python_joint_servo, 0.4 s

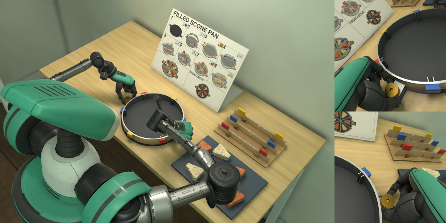R joints 94 29 -96 115 45 -94 126, 493 -25 889, 13 19 -97, 82 -57 0, 14, tips 16 27 124, 15 67 125, 7 45 63, -10 42 56, -22 42 51. L joints 23 61 -8 108 85 -72 -9, 479 280 887, -14 -20 -97, -83 55 1, 14, tips 16 -26 125, 15 -67 125, 7 -45 63, -10 -42 56, -22 -42 51. Torso joints 219. Base. Camera -170 -585 2002, 48 46 -75, 70 -71 1
right.servo_j([1.641, 0.511, -1.669, 2.006, 0.786, -1.646, 2.195])
right.gripper.move(0.014)
right.move_thumb(0.016, 0.027, 0.124)
right.move_index(0.015, 0.067, 0.125)
right.move_middle(0.007, 0.045, 0.063)
right.move_ring(-0.010, 0.042, 0.056)
right.move_little(-0.022, 0.042, 0.051)
left.servo_j([0.396, 1.063, -0.140, 1.881, 1.488, -1.248, -0.163])
left.gripper.move(0.014)
left.move_thumb(0.016, -0.026, 0.125)
left.move_index(0.015, -0.067, 0.125)
left.move_middle(0.007, -0.045, 0.063)
left.move_ring(-0.010, -0.042, 0.056)
left.move_little(-0.022, -0.042, 0.051)
torso.move(0.219)
base.move(0.000, 0.000, 0.000)

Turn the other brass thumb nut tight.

right.servo_j([1.675, 0.764, -1.696, 2.061, 0.875, -1.066, 1.477])
right.gripper.move(0.018)
right.move_thumb(0.016, 0.024, 0.124)
right.move_index(0.015, 0.069, 0.125)
right.move_little(-0.021, 0.042, 0.051)
left.servo_j([0.162, 1.031, 0.003, 2.187, 0.894, -1.243, 0.748])
left.gripper.move(0.018)
left.move_thumb(0.016, -0.024, 0.125)
left.move_index(0.015, -0.069, 0.125)
left.move_little(-0.021, -0.041, 0.051)
